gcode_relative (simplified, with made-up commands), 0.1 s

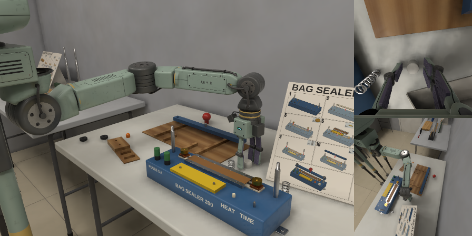R 725 -350 22, 0 0 -100, 99 -16 0, 50. Base. Camera 17 -796 462, 64 69 -33, 73 -69 -4

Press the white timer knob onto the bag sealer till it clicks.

G91 G1 X0.0 Y0.0 Z0.0 A0.0 B0.0 C0.0 S17.6
